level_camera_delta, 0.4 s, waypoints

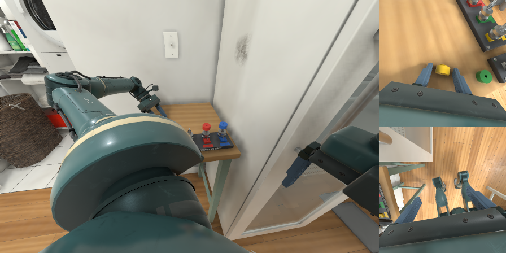R 205 211 72, 0 100 0, 43 0 -90, 110. L -146 358 561, 60 77 -24, -38 0 -93, 49. Base. Head 65 36. Camera 379, 0 59 81, 100 0 0

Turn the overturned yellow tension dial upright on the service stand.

R500500500 L500502500 B500500500 E500500
